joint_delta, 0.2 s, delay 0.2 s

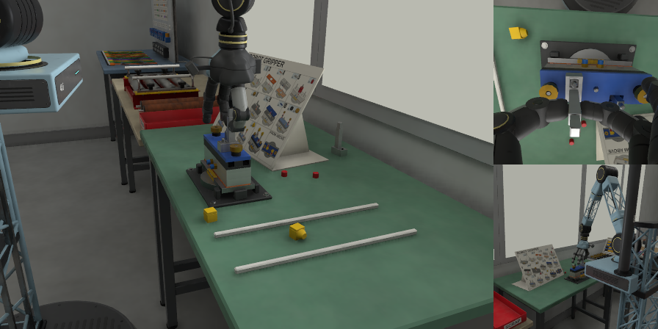R joints 15 25 0 129 5 28 -118, 533 -114 159, -2 5 -100, -14 99 5, 10, tips 0 -19 157, 30 95 176, 0 13 159, -30 94 176. Torso joints 604. Base. Camera 371 -1009 423, 20 91 -36, 98 -21 1

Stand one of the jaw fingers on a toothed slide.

R499485500498498516503505t500497500i500500500m500503500r500501500 B500500500
